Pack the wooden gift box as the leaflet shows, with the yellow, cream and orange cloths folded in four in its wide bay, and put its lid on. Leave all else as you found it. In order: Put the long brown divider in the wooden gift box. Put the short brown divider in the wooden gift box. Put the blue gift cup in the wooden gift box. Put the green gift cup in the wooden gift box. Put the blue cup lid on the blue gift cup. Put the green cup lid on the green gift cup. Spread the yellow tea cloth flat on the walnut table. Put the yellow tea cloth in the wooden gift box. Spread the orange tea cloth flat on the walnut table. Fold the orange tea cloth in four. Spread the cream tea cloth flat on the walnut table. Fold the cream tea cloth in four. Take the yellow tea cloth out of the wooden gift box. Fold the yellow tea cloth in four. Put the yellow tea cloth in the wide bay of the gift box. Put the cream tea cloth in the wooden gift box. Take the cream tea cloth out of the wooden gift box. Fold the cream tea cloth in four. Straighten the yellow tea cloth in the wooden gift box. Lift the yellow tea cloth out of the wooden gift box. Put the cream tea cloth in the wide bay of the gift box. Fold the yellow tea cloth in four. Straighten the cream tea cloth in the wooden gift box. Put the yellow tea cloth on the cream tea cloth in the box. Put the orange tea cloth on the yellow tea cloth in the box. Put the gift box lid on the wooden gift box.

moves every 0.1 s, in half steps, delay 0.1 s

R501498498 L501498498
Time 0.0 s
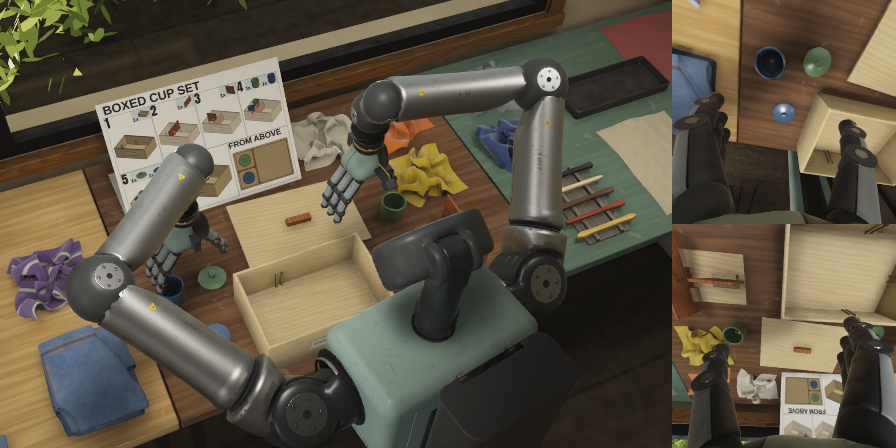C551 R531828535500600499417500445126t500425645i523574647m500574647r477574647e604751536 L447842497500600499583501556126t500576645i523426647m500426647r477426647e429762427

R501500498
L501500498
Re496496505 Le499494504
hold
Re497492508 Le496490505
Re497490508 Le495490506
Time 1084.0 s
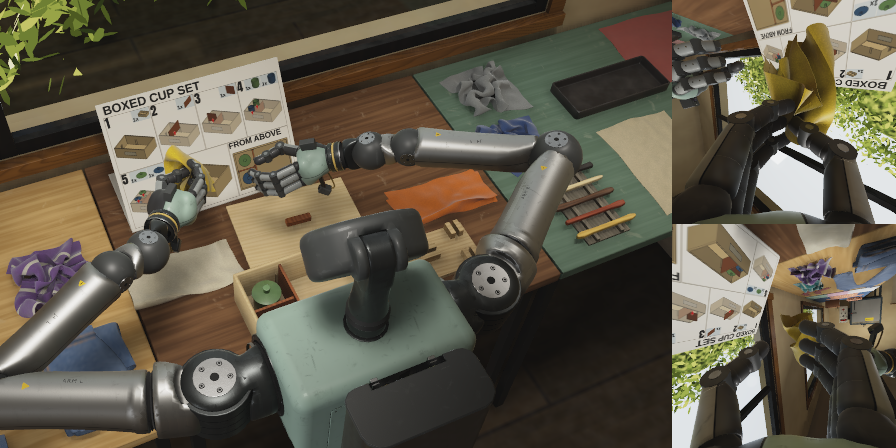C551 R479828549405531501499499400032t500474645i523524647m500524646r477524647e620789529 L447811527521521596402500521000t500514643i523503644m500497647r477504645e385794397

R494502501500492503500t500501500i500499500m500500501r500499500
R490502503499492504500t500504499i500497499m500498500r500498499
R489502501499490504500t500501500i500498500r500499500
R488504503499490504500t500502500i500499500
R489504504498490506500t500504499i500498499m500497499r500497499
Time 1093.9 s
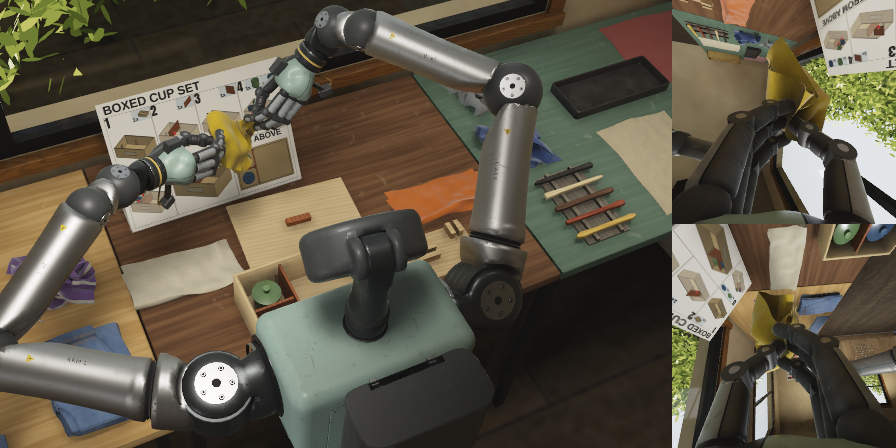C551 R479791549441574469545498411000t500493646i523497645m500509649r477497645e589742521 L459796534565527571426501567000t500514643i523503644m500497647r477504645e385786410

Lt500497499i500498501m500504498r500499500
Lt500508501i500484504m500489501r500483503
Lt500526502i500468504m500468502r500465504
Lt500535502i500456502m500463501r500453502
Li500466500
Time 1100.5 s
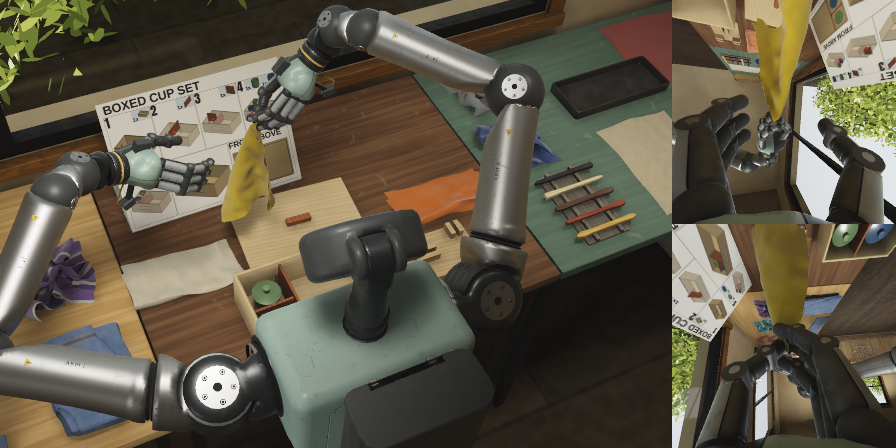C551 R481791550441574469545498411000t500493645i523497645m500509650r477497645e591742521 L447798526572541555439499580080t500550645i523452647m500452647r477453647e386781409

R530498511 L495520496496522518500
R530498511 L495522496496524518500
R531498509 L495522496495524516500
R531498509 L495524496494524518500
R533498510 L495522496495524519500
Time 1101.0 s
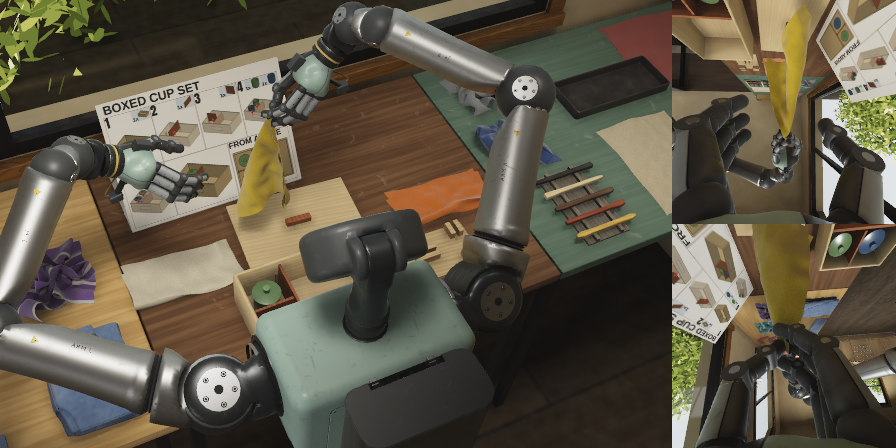C551 R489791553441574469545498411000t500493645i523497645m500509650r477497645e596742520 L445805525575554537459495591080t500550645i523452647m500452647r477453647e389774419

R531498512 L497522495496522518500
R531498509 L495522493495524516500
R529498508 L494522495494524518500
R530500511 L495522496495522519500
R531498512 L495522496496524518500
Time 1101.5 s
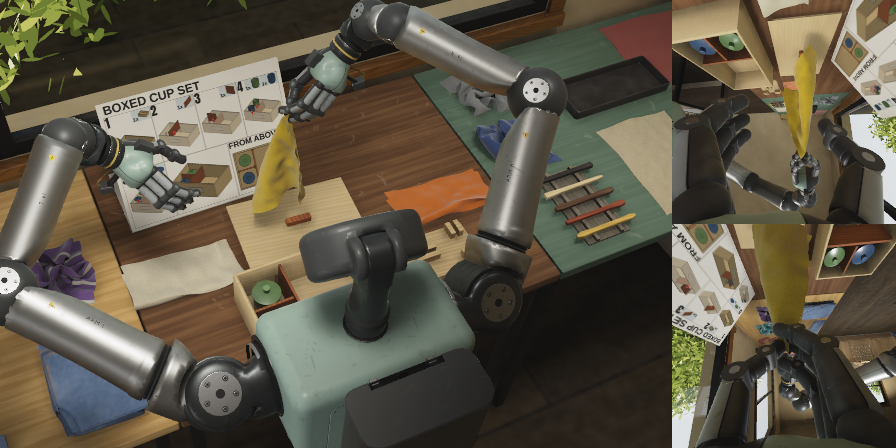C551 R497791556441574469545498411000t500493645i523497645m500509650r477497645e600742519 L443811524571568518481494598080t500550645i523452647m500452647r477453647e395763431

R531498509 L495522496495524516500
R529498508 L497522495494522518500
R529498508 L497522495495522519500
R530498511e503508505 L495522496496524518500
R530498511e504512508 L497524495496524518500
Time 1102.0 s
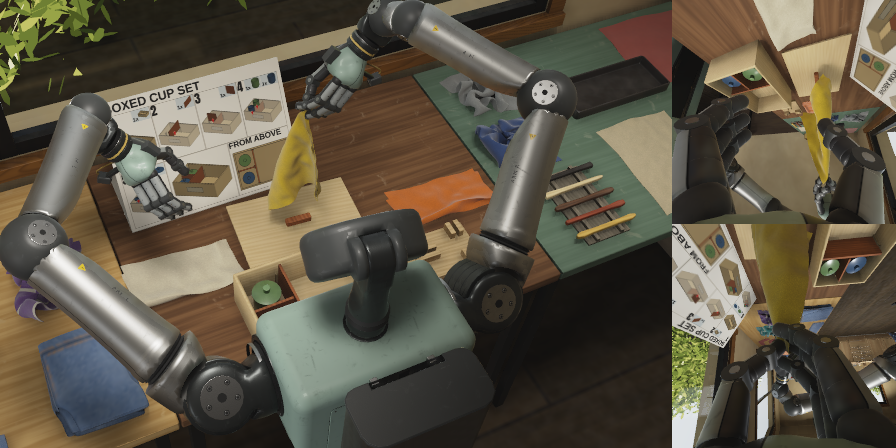C551 R505791560441574469545498411000t500493645i523497645m500510650r477497645e604743518 L441818523562579500504497600080t500550645i523452647m500452647r477453647e407752443

R528500509 L497524495499522517500
R528498507 L497526495500524516500
R526496505 L498526493503524515500
R528498507501502498500e503504502 L499528494506524515500
R528498507 L499530494507524513500
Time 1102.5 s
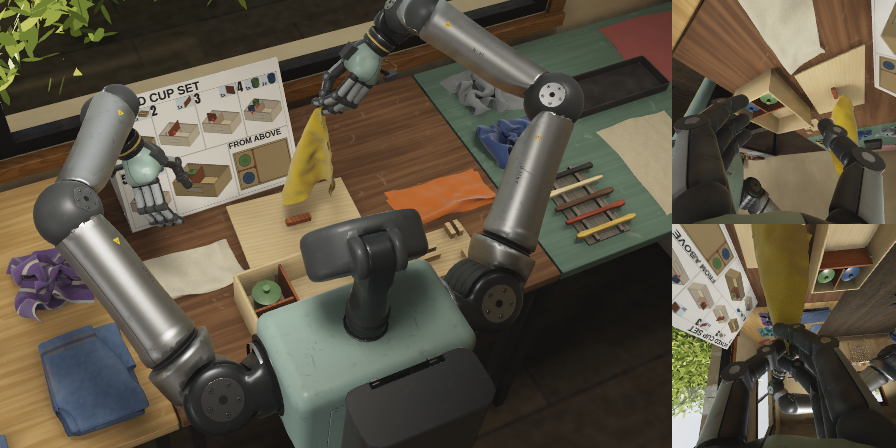C551 R513791563441574469545498411000t500493645i523497645m500510650r477497645e607744517 L439826522548587488527499596080t500550645i523452647m500452647r477453647e417747451

R526498505 L501532496507524513500e512508520
R526498505501502498500e499502502 L500530497510524513500e504516518
R525498507 L501530496510524513500e502514514
R525498507 L499532494510524513500e500512513
R526498505500502497500 L499530494510524513500e501510508
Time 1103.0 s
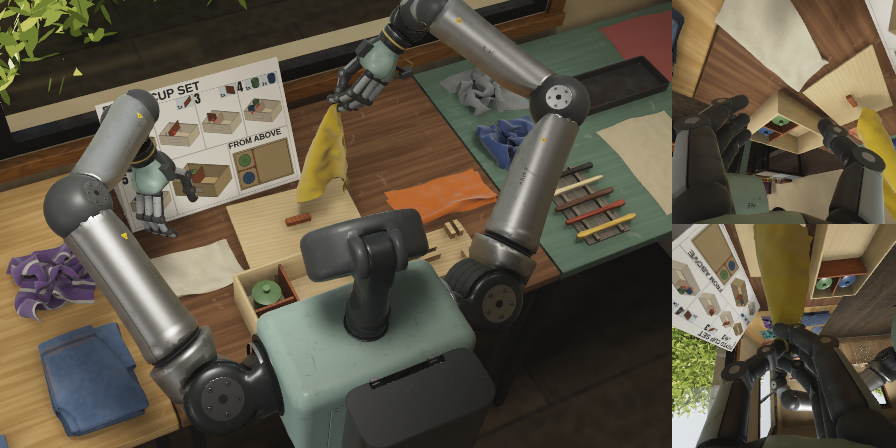C551 R520791565441575471543499410000t500493645i523497645m500510650r477497645e609744517 L439834521535593485547496588080t500550645i523452647m500452647r477453647e418748453

R526498505e496504505 L499530494510524513500e501510508
R525498504501502498500e497508508 L501530496509524512500e498514509
R525500507e499504504 L499530494509524512500
R525498507e496500502 L499530494510524513500
R526496505501502498500e496498502 L499530494510524513500e496512502
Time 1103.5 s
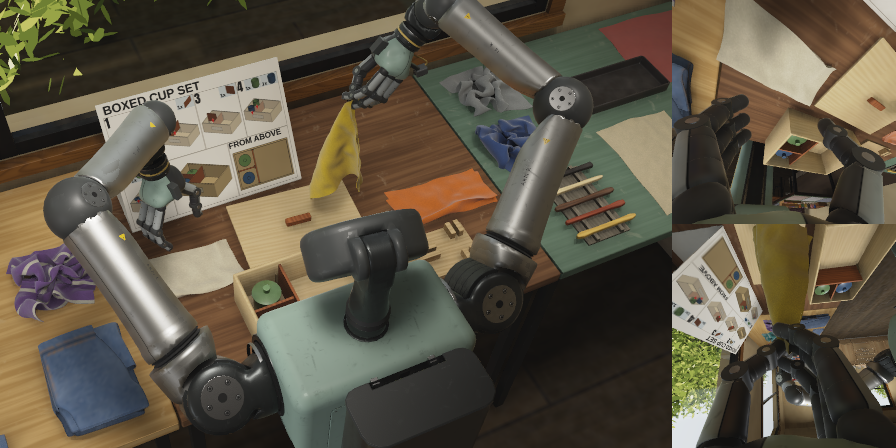C551 R528791568441576472541499409000t500493645i523497645m500510650r477497645e610745517 L438844520519597487569496572080t500550645i523452647m500452647r477453647e417751454

R526498505 L501530493511524511500e491520505
R526498505498502499500 L501532493511524511500e493514505
R523498506500502497500 L499530494510524513500e498508506
R523498506501502498500 L499528494509522512500e495514506
R520498503 L499524494508518509500e491520505
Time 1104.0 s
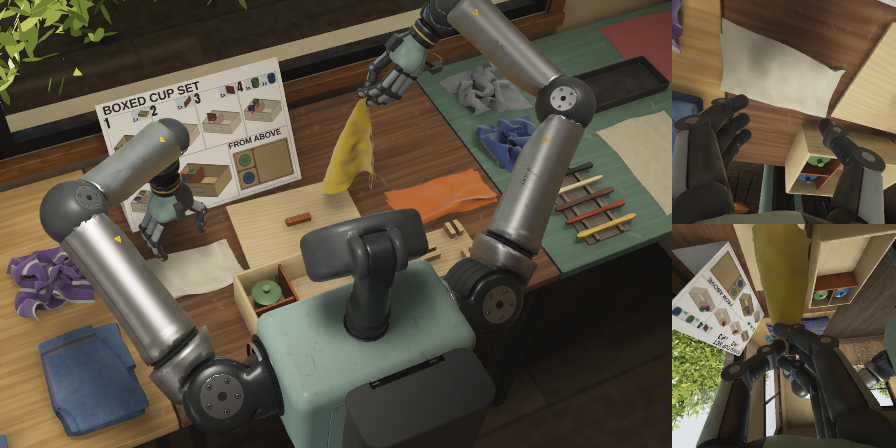C551 R534791570441576473540498408000t500493645i523497645m500510650r477497645e611744516 L438852519507600493583498556080t500550645i523452647m500452647r477453647e415753454

R516498502 L498520496507514508500e493516505
R512498501 L498514496505512507500
R508500499501502498500 L501510496503510505500
R507498498 L501508496503508502500
R504498498 L500504497502504501500
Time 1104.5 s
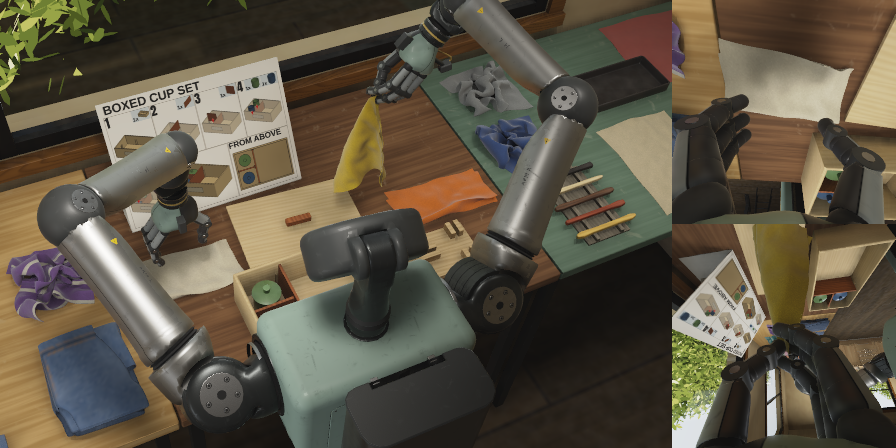C551 R539791572441577474539499408000t500493645i523497645m500510650r477497645e612743514 L438857519499600498590502543080t500550645i523452647m500452647r477453647e414756455

hold
hold
hold
hold
hold
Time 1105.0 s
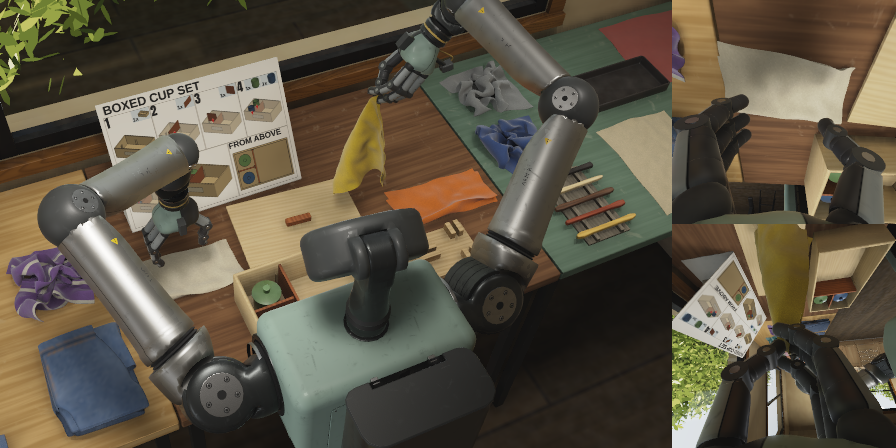C551 R539791572441577474539499408000t500493645i523497645m500510650r477497645e611743514 L438858519498600499591502542080t500550645i523452647m500452647r477453647e414756455

R499498494 L498498496
R497498495
L498498496
hold
hold
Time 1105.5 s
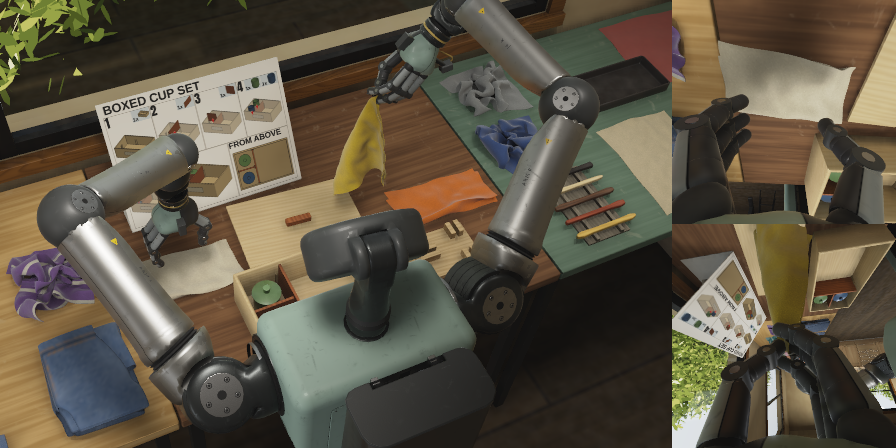C551 R539791572441577474539499408000t500494645i523497645m500510650r477497645e612743514 L438858519498600499591502542080t500550645i523452647m500452647r477453647e414756455

hold
hold
hold
hold
hold
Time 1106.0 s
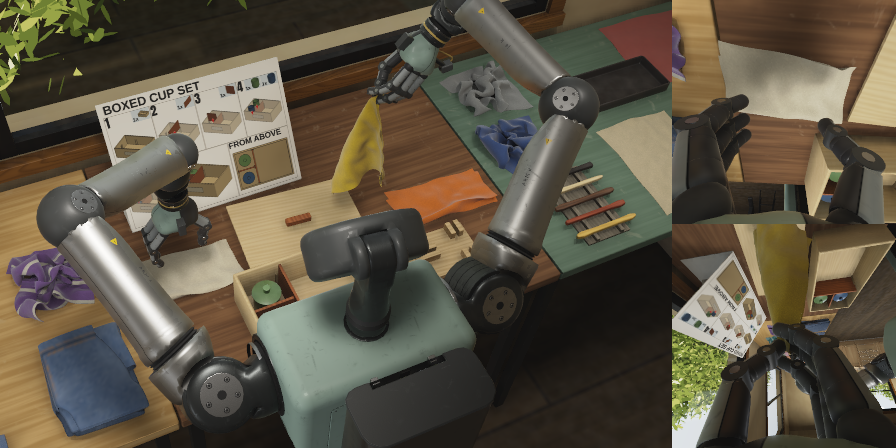C551 R539791572441577474539499408000t500494645i523497645m500510650r477497645e612743514 L438858519498600499591502542080t500550645i523452647m500452647r477453647e414756455

hold
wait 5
L498504499
L498512499
L498520499
L497524498
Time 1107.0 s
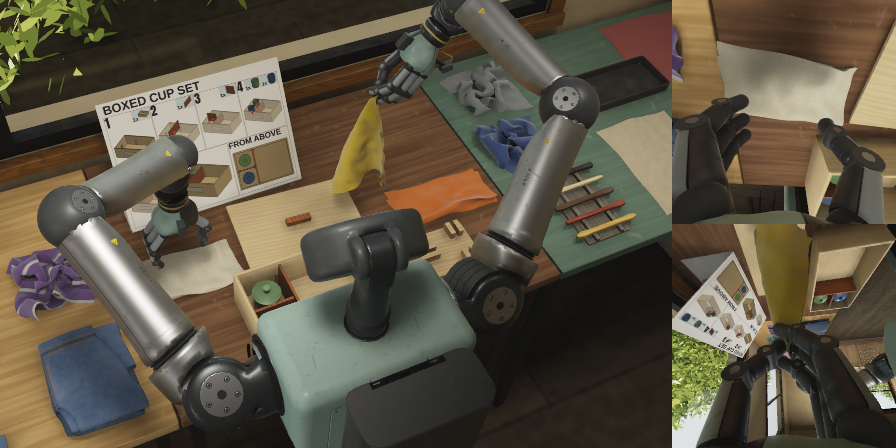C551 R539791572441577474539499408000t500494645i523497645m500510650r477497645e612743514 L437860519498600499591502542080t500550645i523452647m500452647r477453647e413757456

L497530498
L498536499
L498540499
L497540500e493536512
L497540498e489544511
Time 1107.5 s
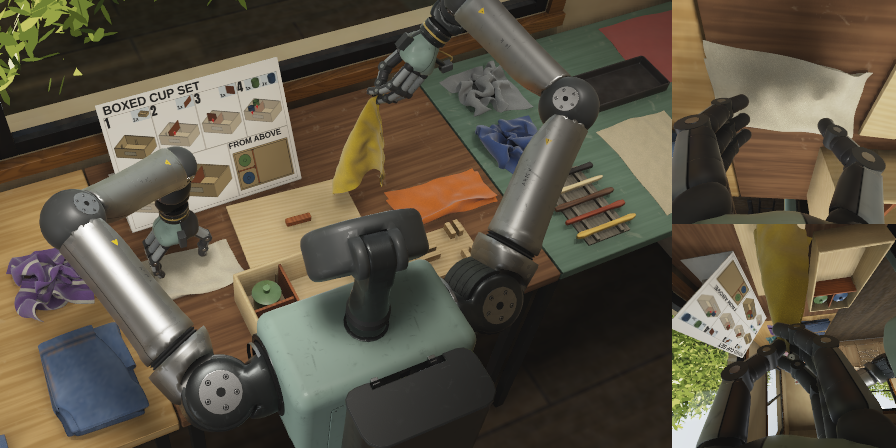C551 R539791572441577474539499408000t500494645i523497645m500510650r477497645e612743514 L437871519498600499591502542080t500550645i523452647m500452647r477453647e412764458

L497538498e493536509
L498536499
L501530498
L500524497
R501498496 L500520497
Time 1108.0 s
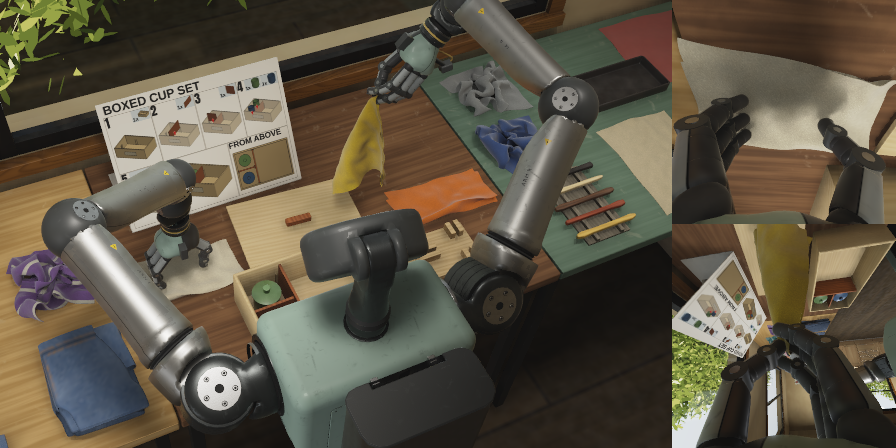C551 R539791572441577474539499408000t500494645i523497645m500510650r477497645e612743514 L437880519498600499591502542080t500550645i523452647m500452647r477453647e411771460

L500516497
L498510499
hold
L500500497
hold
Lr500499500
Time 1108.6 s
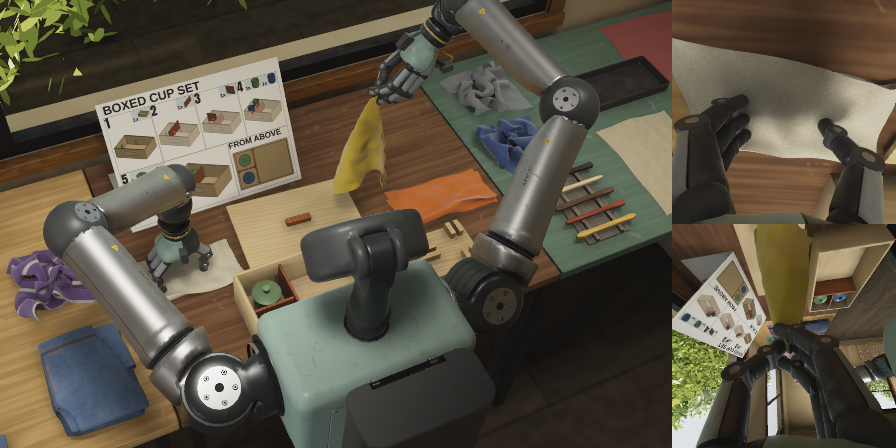C551 R539791571441577474539499408000t500494645i523497645m500510650r477497645e612743514 L437883519498600499591502542080t500550645i523452647m500452647r477452647e411773461

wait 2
Lt500497500i500502500m500502500r500502500
Lt500494500i500505500m500505500r500505500
Lt500490500i500509500m500509500r500509500
Lt500489500i500511500m500511500r500511500
Lt500490500i500512500m500512500r500512500
Lt500490500i500512500m500512500r500512500
Lt500489500i500512500m500512500r500512500
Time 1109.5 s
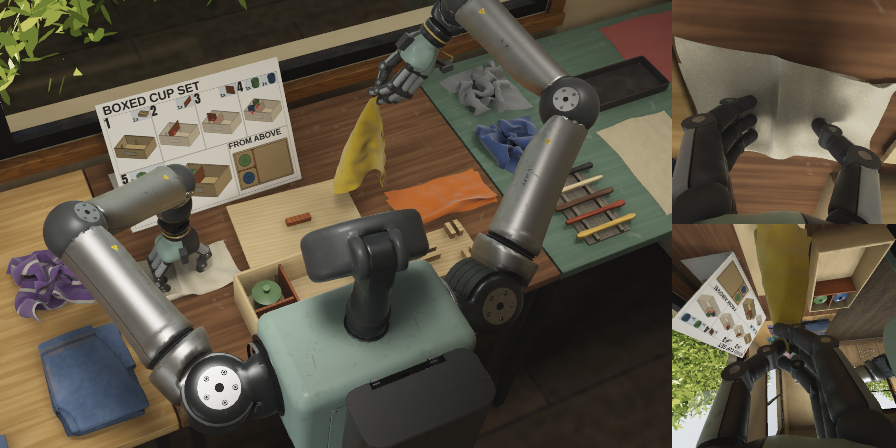C551 R539791571441577474539499408000t500494645i523497645m500510650r477497645e612743514 L437882519498600499591502542058t500540645i523465647m500464647r477464647e411773461

Lt500488500i500512500m500512500r500512500
Lt500488500i500507500m500511500r500511500
Lt500489500i500505500m500505500r500505500
Lt500495500i500504500m500504500r500504500
Lt500495500
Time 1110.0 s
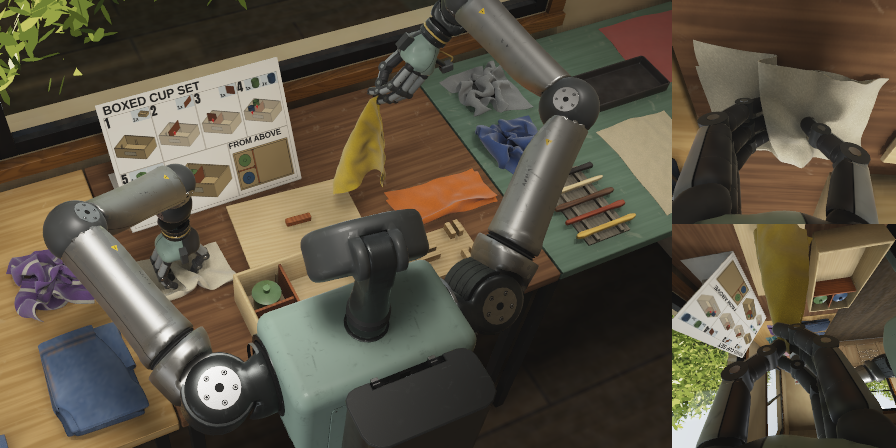C551 R539791571441577474539499408000t500494645i523497645m500510650r477497645e612743514 L437882520499600499591502542031t500526645i523477647m500477647r477478647e411773461

Lt500498500i500501500
Lt500495499i500502499m500504499r500503499
Lt500493498i500504499m500505499r500505499
Lt500493498
Lm500503499
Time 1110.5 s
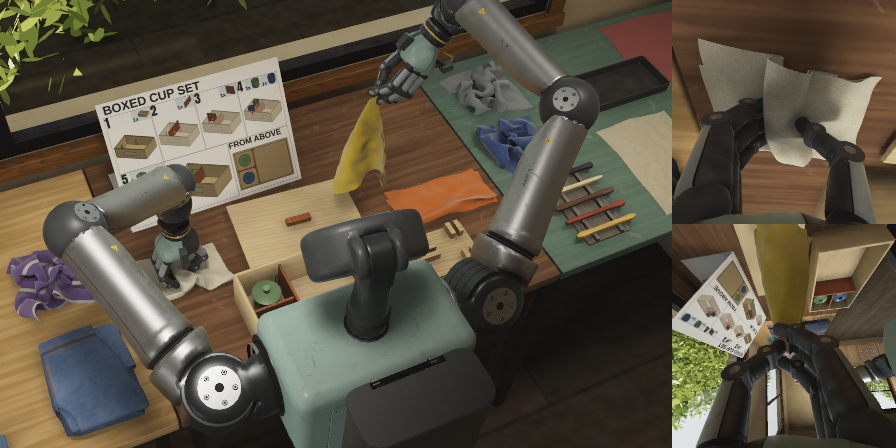C551 R539791571441577474539499408000t500494645i523497645m500510650r477497645e612743514 L437883519498600499591502542020t500520643i523481646m500482646r477482646e411773461

Li500502500m500502500r500502500
Lt500499500
Lt500501501
hold
Lt500502501
Li500500501
Li500499501m500500501r500500501
Lt500502501
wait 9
Lt500498499i500502499m500502499r500502499
Lt500494499i500504499m500503499r500503499
Lt500493498m500504499r500504499
Li500503499r500503499
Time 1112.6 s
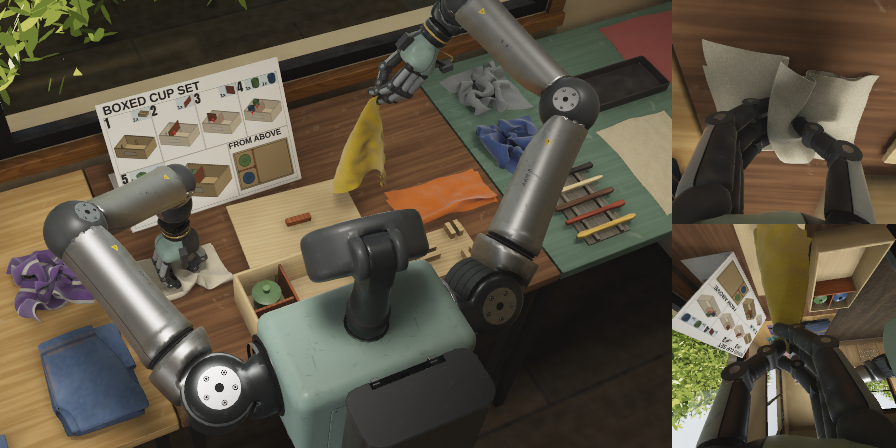C551 R539791571441577474539499408000t500494645i523497645m500510650r477497645e612743514 L437883519498600499591502542015t500518644i523485646m500485646r477486646e411773461

Lt500495498i500503499m500504499r500503499
Lt500496499
Li500502500r500502500
hold
Lt500497499i500502500m500503499r500502500
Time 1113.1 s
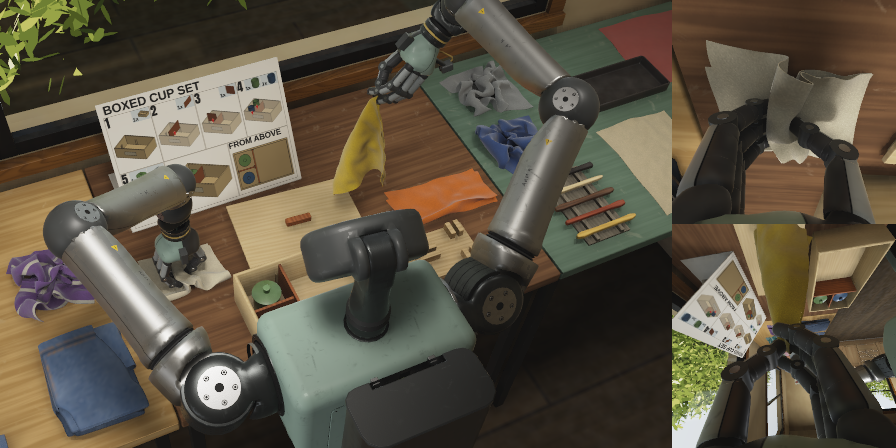C551 R539791571441577474539499408000t500494645i523497645m500510650r477497645e612743514 L437883519498600499591502542008t500513643i523488645m500487646r477489645e411773461

Lm500504499
Lt500497499
hold
Lt500497500i500501500r500501500
hold
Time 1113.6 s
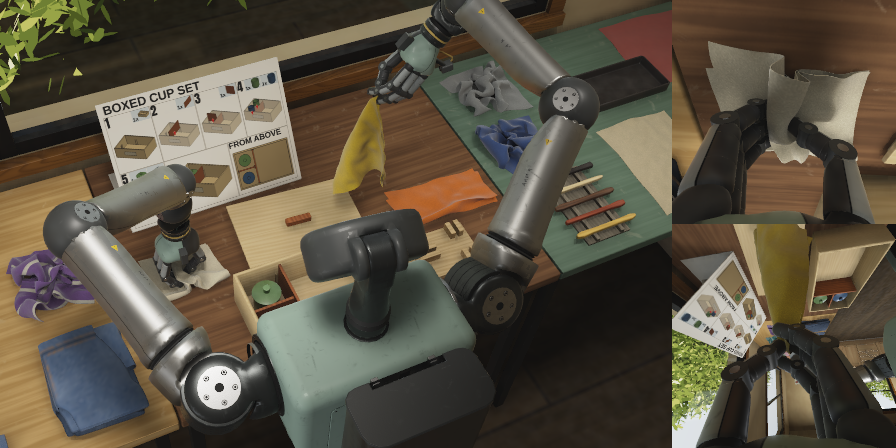C551 R539791571441577474539499408000t500494645i523497645m500510650r477497645e612743514 L437883519498600499591502542004t500511642i523489645m500489645r477490645e411773461

Li500501500m500502500r500502500
Lt500498500i500502500m500503500
Lt500498499r500502500
Lt500497499i500502500
Li500502500m500503499r500502500
hold
Lt500497499
Lr500502499
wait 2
L501496498
L501492498
L500484497
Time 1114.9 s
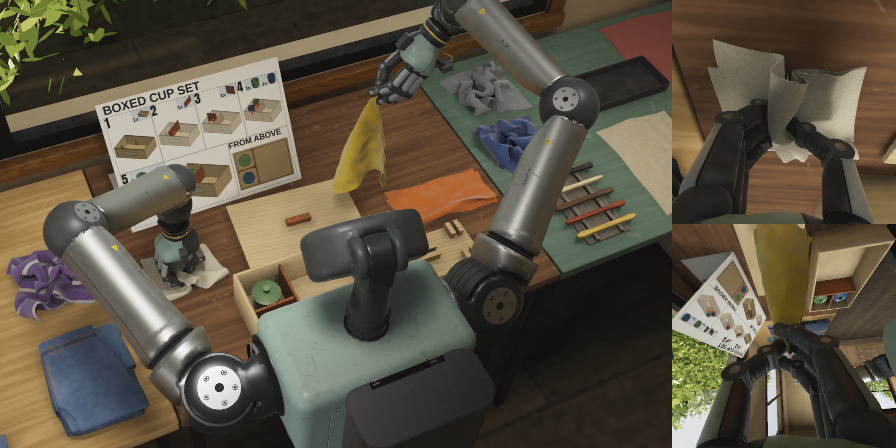C551 R539791571441577474539499408000t500494645i523497645m500510650r477497645e612743514 L437882519498600499591502542002t500510643i523492645m500490646r477493645e411772461

L500474497t500497499i500501500m500504499
L500468497
L500464497
L502460497
L504460498i500501500r500502500
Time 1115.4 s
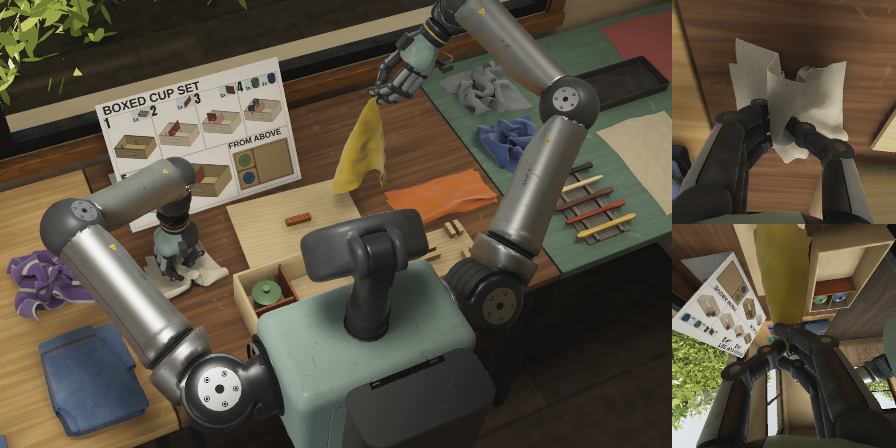C551 R539791571441577474539499408000t500494645i523497645m500510650r477497645e612743514 L437874519498600499591502542001t500510643i523492645m500491646r477493645e411767459

L504462498
L505460497t500496499
L507460495
L504460495i500502500
L505464497m500504499
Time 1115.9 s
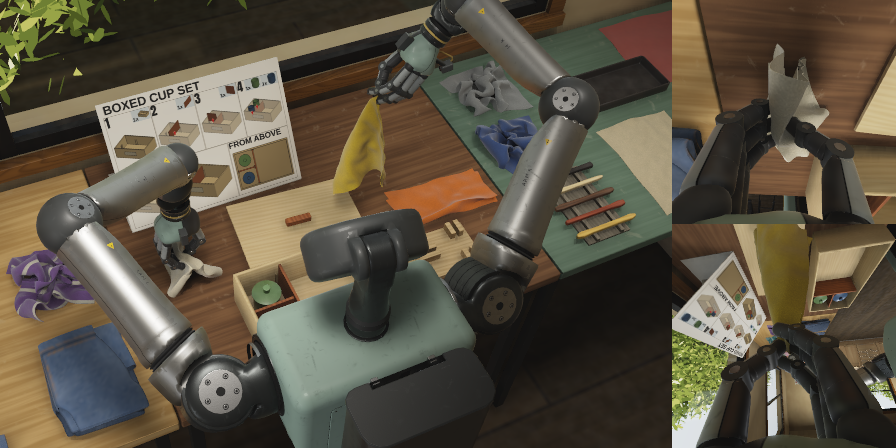C551 R539791571441577474539499408000t500494645i523497645m500510650r477497645e612743514 L438864519498600499591502542001t500510643i523492646m500491646r477493646e411762456

L505468497i500502499r500502499
L504474495m500505498
L502478497t500495498
L501482498m500505498
L501486498
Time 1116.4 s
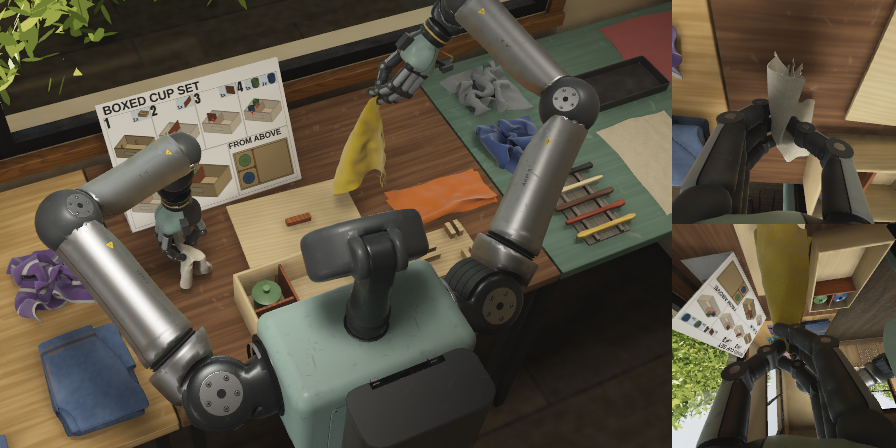C551 R539791571441577474539499408000t500494645i523497645m500510650r477497645e612743514 L439857519498600499591502542001t500510643i523493645m500490646r477494645e412758455

L501492496
hold
L500498497
hold
hold
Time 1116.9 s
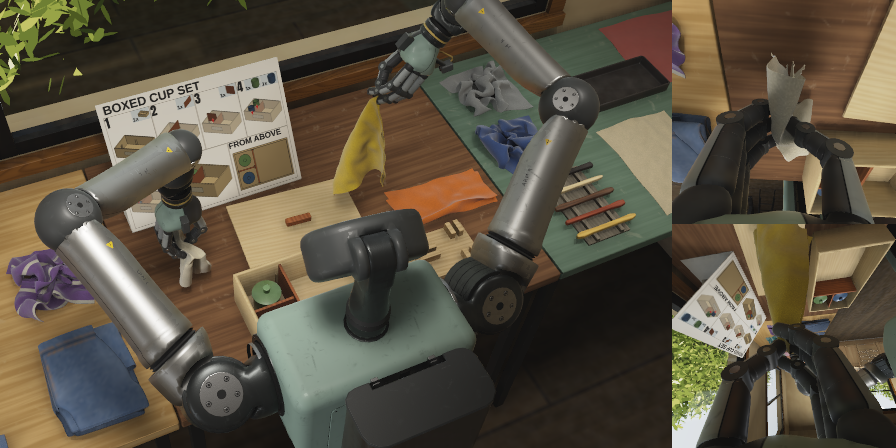C551 R539791571441577474539499408000t500494645i523497645m500510650r477497645e612743514 L440855519498600499591502542001t500510643i523493645m500490646r477494645e412758455

hold
hold
hold
hold
hold
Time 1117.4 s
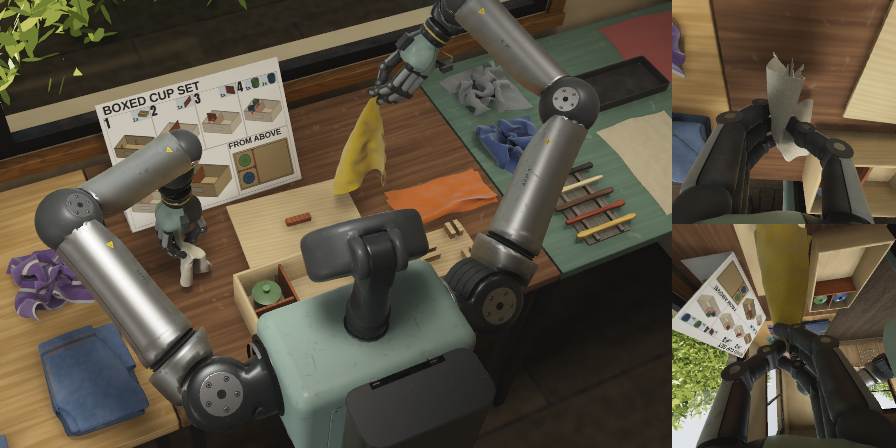C551 R539791571441577474539499408000t500494645i523497645m500510650r477497645e612743514 L440855519498600499591502542001t500510643i523493645m500490646r477494645e412758455

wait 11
L504490495
L509480495
L516468492
L523458490
L530448488
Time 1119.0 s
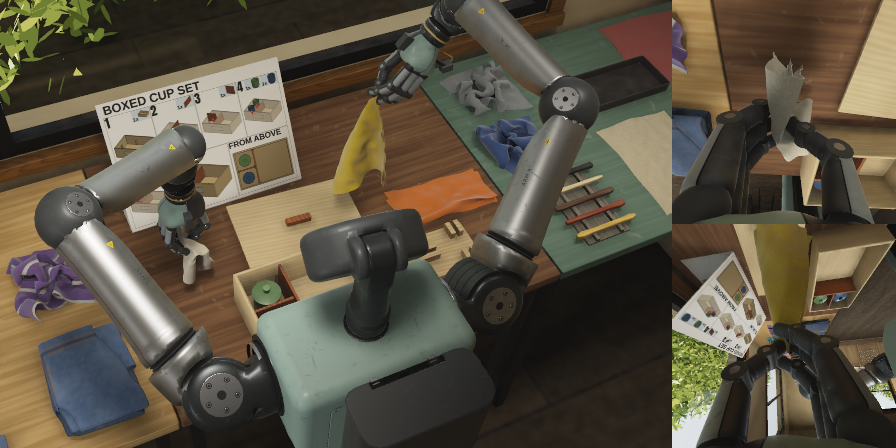C551 R539791571441577474539499408000t500494645i523497645m500510650r477497645e612743514 L443849517498600499591502542001t500510643i523493645m500490646r477494645e413755453

L534442486e521462493
L540446485e529452489
L545452485e529458492
L551462484501500498500e522472497
L556472483e518484504
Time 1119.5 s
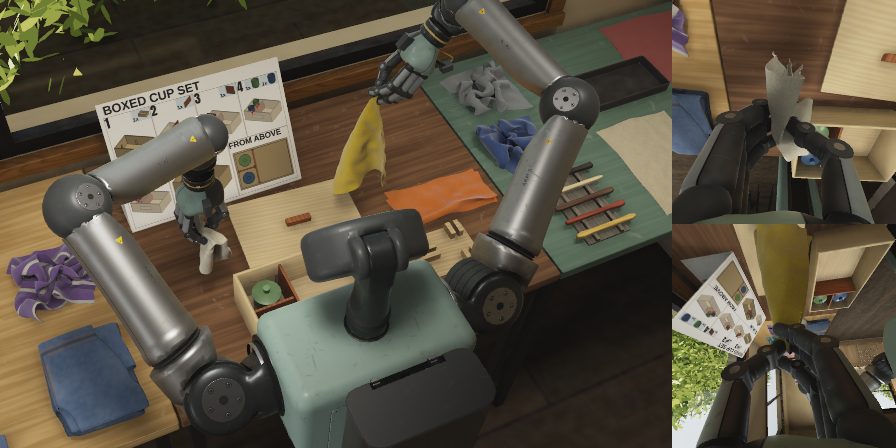C551 R539791571441577474539499408000t500494645i523497645m500510650r477497645e612743514 L455836514498600500591502542001t500510643i523493645m500490646r477494645e420744451

L562484483501498496500e517492508
L566492484e517498514
L569494480501500496500e519500518
L569496480501500496500
L570496482
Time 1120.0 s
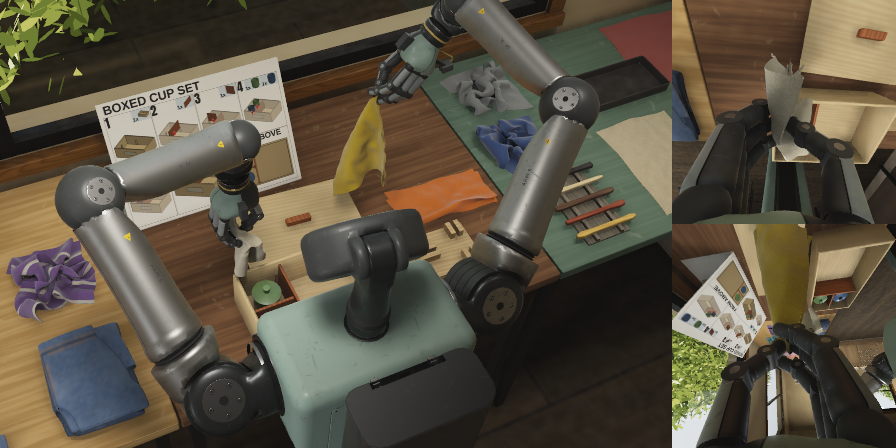C551 R539791571441577474539499408000t500494645i523497645m500510650r477497645e612743514 L473833510501600501590499543001t500510643i523493645m500490646r477494645e424742454

L570496482501498496500
L569496483
L568496485501500496500
L570496489502500494500
L571496495
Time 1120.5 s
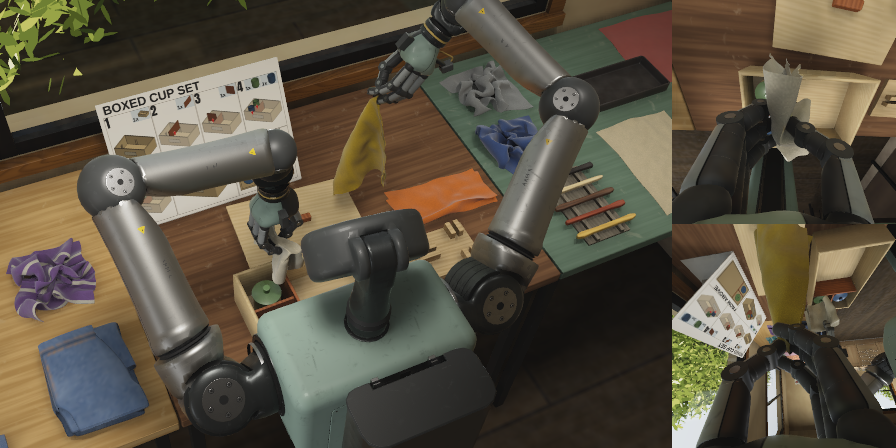C551 R539791571441577474539499408000t500494645i523497645m500510650r477497645e612743514 L493832506504600502590495544001t500510643i523493645m500490646r477494645e432742460

L571498500501500496500
L572500503502500494500
L569500506504500495500e543502523
L569498509505500494500e547500522
L569498509
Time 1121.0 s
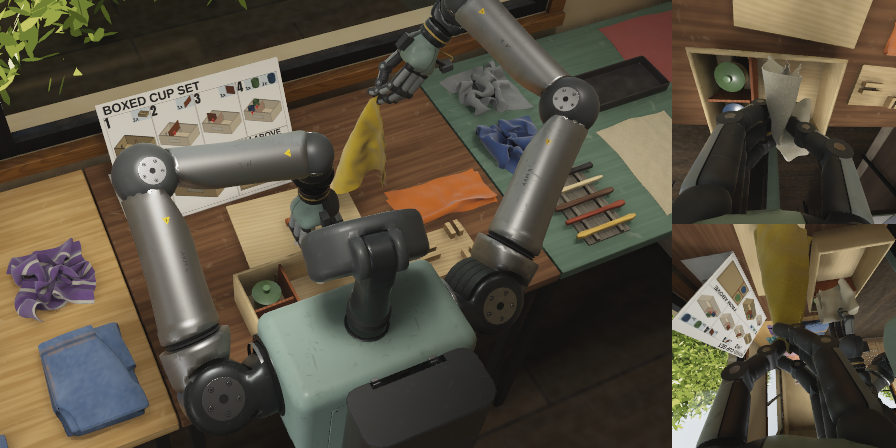C551 R539791572441577474539499408000t500494645i523497645m500510650r477497645e612743514 L511833508508600504590492544001t500510643i523493645m500490646r477494645e441743465

L569498509502500494500
L568498510503500492500
L568500510
L567500512502500494500
L566500516503500492500
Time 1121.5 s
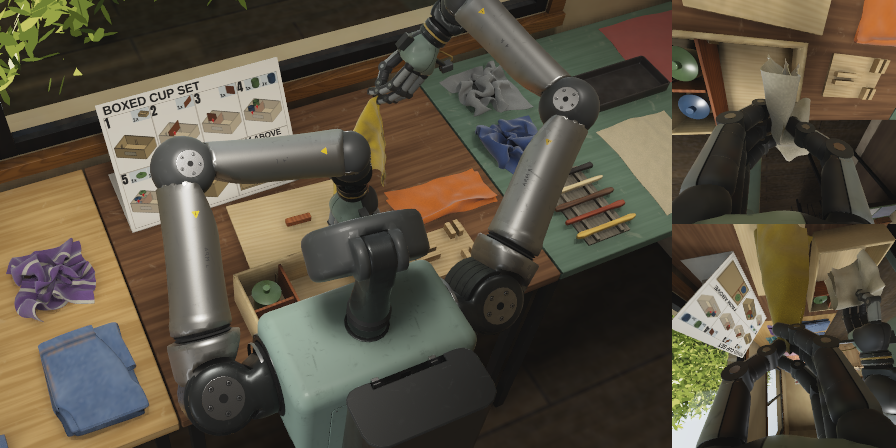C551 R539791571441577474539499408000t500494645i523497645m500510650r477497645e611743514 L532833512513599506589486544001t500510643i523493645m500490646r477494645e457745472

L558502517505500494500
L552502518504500495500
L542500515504500495500
L531500512
L516500505502500497500
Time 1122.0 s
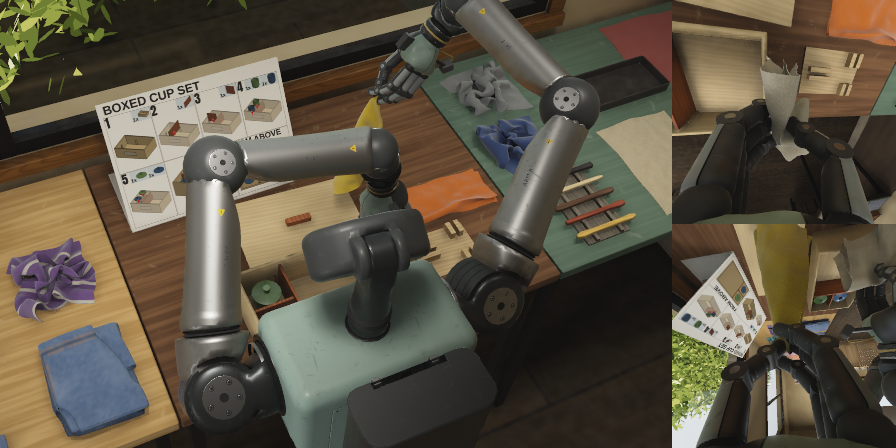C551 R539791571441577474539499408000t500494645i523497645m500510650r477497645e611743514 L546833517517598508588481543001t500510643i523493645m500490646r477494645e468747475

hold
L498498499
hold
hold
hold
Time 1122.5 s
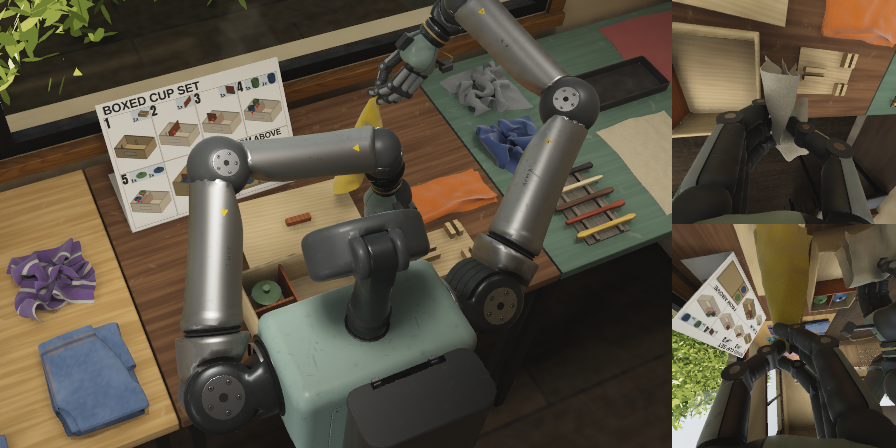C551 R539791571441577474539499408000t500494645i523497645m500510650r477497645e611743514 L546833518518598509588480543001t500510643i523493645m500490646r477494645e468748476

hold
L506498499
L510500503
L509504502501500498500
L502508497
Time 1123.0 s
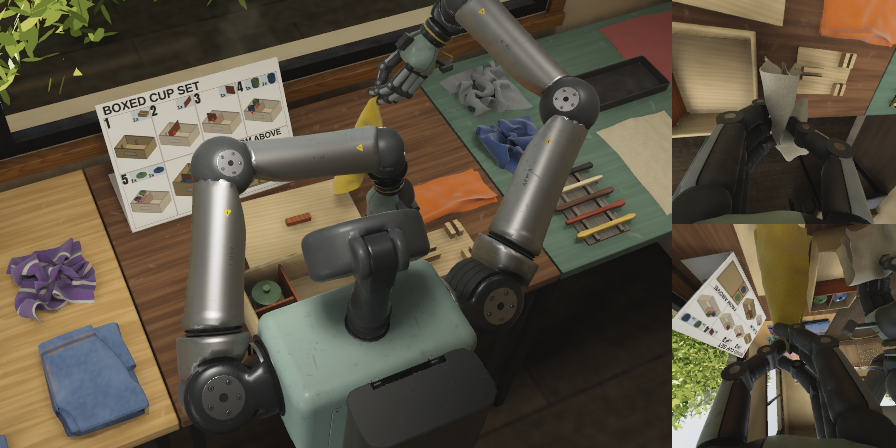C551 R539791571441577474539499408000t500494645i523497645m500510650r477497645e611743514 L548834519518598509588480543001t500510643i523493645m500490646r477494645e469748476

L498514496
L497520498501500498500
L500524497
L500528497502500497500
L498532496
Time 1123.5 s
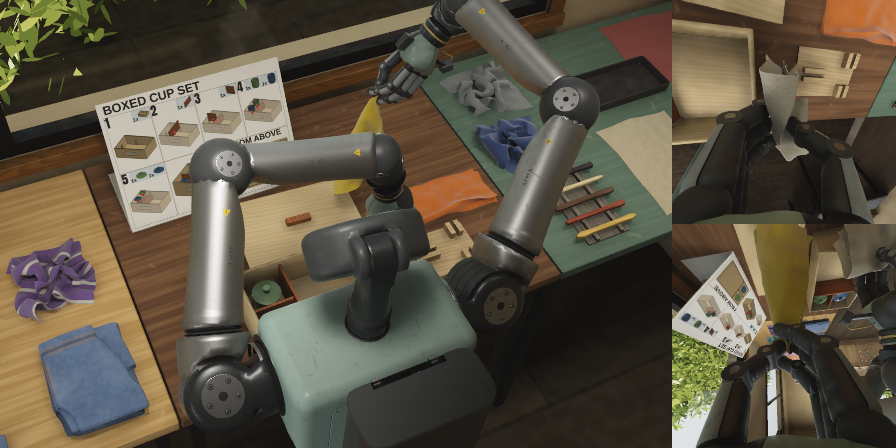C551 R539791571441577474539499408000t500494645i523497645m500510650r477497645e611743514 L548839519519598510588478543001t500510643i523493645m500490646r477494645e468751478

L495530496501500496500
L492528494
L486524492502500497500
L483522489504498495500
L480522487
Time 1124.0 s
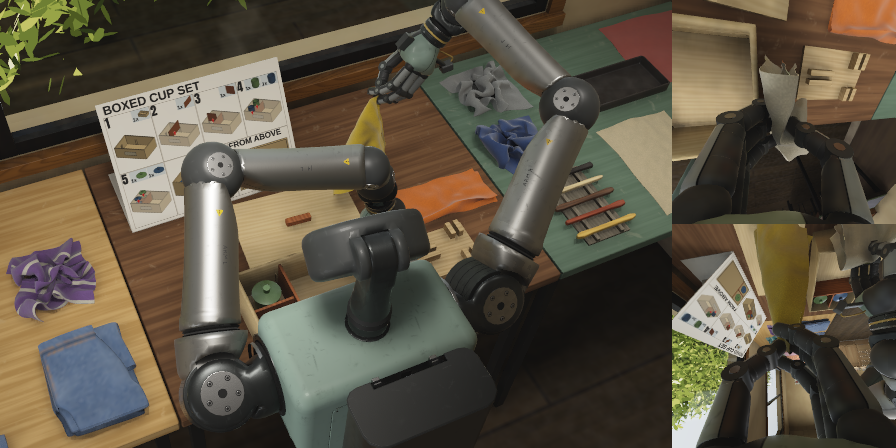C551 R539791571441577474539499408000t500494645i523497645m500510650r477497645e611743514 L546848518523597511587475542001t500510643i523493645m500490646r477494645e464756480

L477520487501500496500
L477520487502502494500
L474520487504500495500
L476520486502500497500
L477520484501500496500
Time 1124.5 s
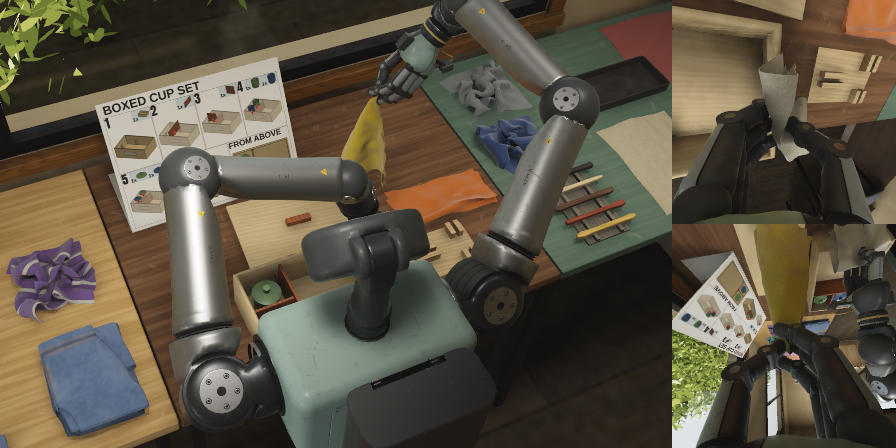C551 R539791571441577474539499408000t500494645i523497645m500510650r477497645e612743514 L540854514527595513586470542001t500510643i523493645m500490646r477494645e453760480

L476520486
L476518486501500498500e477508497
L476518486502500497500e475506496
L474520485
L474520487501500498500
